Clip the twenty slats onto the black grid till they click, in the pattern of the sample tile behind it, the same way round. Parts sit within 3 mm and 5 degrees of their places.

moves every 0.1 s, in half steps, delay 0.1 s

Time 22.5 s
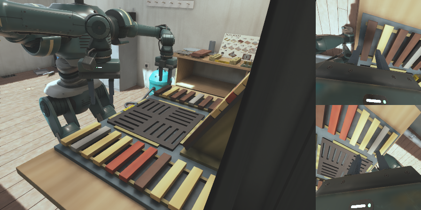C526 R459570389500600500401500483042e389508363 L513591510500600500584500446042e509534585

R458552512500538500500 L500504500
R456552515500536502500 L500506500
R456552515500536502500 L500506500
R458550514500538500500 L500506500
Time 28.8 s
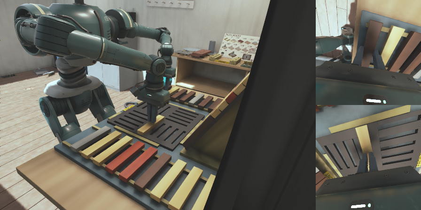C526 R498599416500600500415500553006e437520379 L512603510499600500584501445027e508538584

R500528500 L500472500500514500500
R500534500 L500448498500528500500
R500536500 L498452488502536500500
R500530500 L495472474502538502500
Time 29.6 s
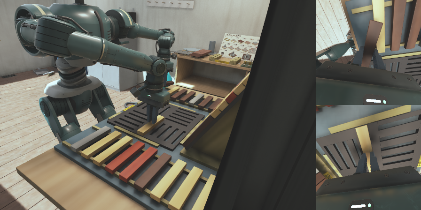C526 R498598415500600501416500554016e437521379 L508592499499600501553501415027e515539575

R450478471e454474470 L471498422500536500500
R431482460 L471500422498538500500
R418488457 L471500422498538500500
R412494454 L471500422500538500500
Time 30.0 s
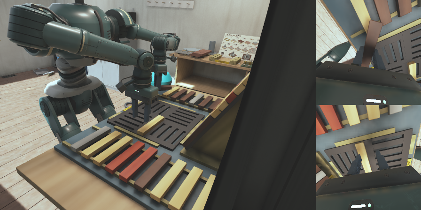C526 R486593409500600501416500554042e427515372 L502591482499600501527501404027e522544556

R411498452 L471500422500538500500
R411500452 L470500420498536500500
R411502452 L471500422498536500500
R414504453 L471500422498538500500
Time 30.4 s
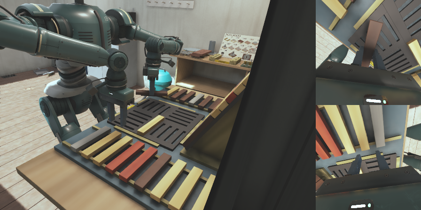C526 R467592398500600501416500554042e406515364 L496591465499600501499501400027e524546535

R425506459e413504492 L471502422498538500500
R439508467 L471504424500538500500
R459508477 L477510433500536500500
R475506486 L482514447498536500500
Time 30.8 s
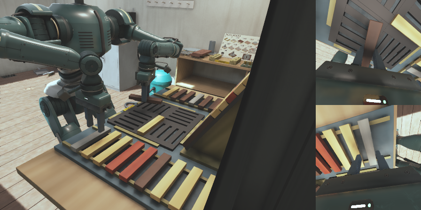C526 R451594390500600501416500554042e386517361 L490592448499600501470501405027e522546517

L487518464498538500500
L492518479498536498500
R500500500 L496512491498520500500
L500504498500506500500
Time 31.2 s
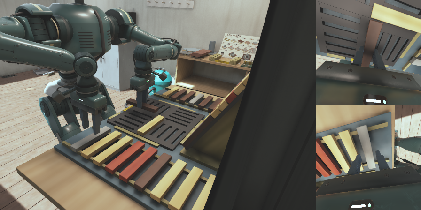C526 R449594389500600501416499554042e383518362 L487596441500600500447500415027e519546508

hold
L500500500
R500504500 L500504500
R502522500 L502520502
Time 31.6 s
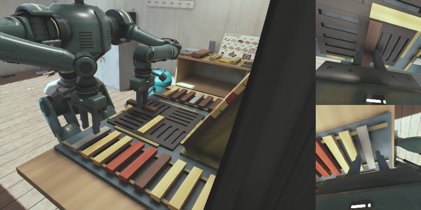C526 R449594389500600501416499554042e383518362 L488596441500600500446500416027e519546508

R502538498 L504534501
R500536500 L504534499500500498500
R500526500 L502524500
R500514500 L500512500
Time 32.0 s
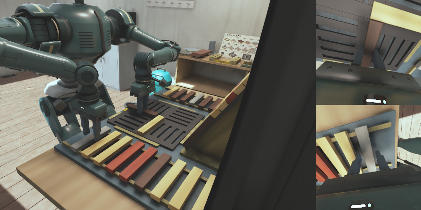C526 R449601389499600501416499554042e384520361 L488602441500600501446501416027e519548509

R500506500 L500506500500500500510
R500502500 L500502500500500500507
hold
L500500500
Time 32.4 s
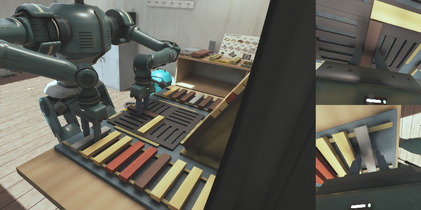C526 R449602389500600501416499554042e385521361 L488603441501600501446501416034e519549509

R500500500500500498478 L500496500500498500500
L500480500500486500500
L500464500500472500474
L500470500500466500500
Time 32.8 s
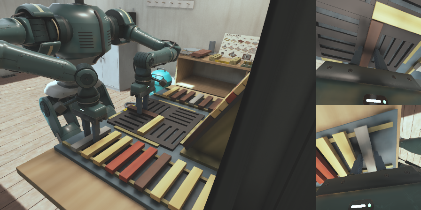C526 R449602389500600500416500554028e384521361 L488601441501600500452501412030e519549509

L500490500500464502500
L500504500502464502500
R500500500500500500492 L500514502502466500500
L498522500500480500500
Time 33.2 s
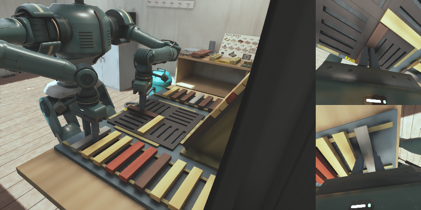C526 R449602389500600500416500554027e384521361 L488599441500600501477501403006e519548508

R500496500500498500500 L500526500
R500470500500486502500 L502526500500498500500
R502448502500472502500 L502534500
R507456505500464500500 L502536500
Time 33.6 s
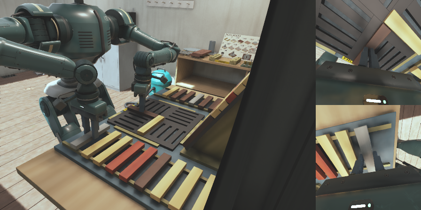C526 R449598389500600500412500547027e384520361 L488601441500600500484501401006e518550509

R512476512500462500500 L502530502
R523486522500462500500e529486501 L502504502
R531488533502462500500e541482500 L503476504500498500536
R534488540502464500500 L509460513500484500500
